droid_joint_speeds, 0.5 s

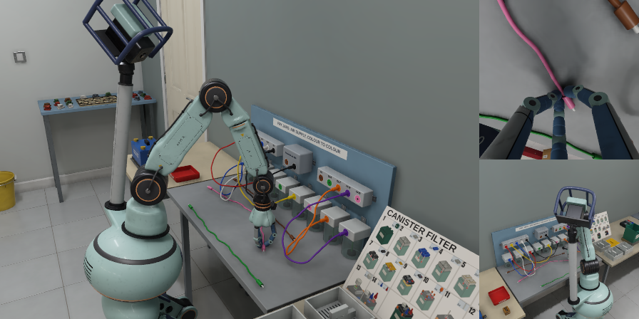R joints 24 23 127 12 22 57, 320 -156 17, 0 1 -100, -2 -100 -1, 5, tips 0 -4 148, 16 8 147, -8 4 149. Torso joints 215. Base. Camera -397 -1257 871, 46 81 -37, 87 -49 0

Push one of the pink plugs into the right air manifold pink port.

[0.00, -0.06, 0.01, -0.02, 0.04, 0.02, 0.55, 0.000, 0.061, -0.068, -0.070, -0.040, -0.088, 0.064, -0.037, -0.106, 0.000, 0.000, 0.000, 0.000]
